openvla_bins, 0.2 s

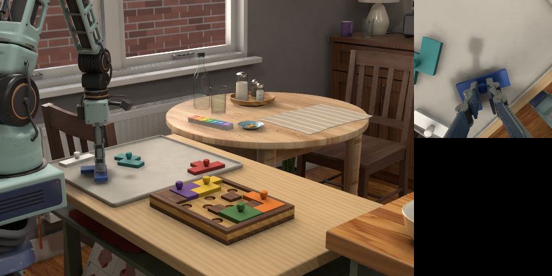R -289 69 1644, 0 96 28, 13 28 -95, 16. Base. Camera 578, -1 -96 -29

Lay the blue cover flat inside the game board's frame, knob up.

148 113 106 128 90 116 21 128 128 128
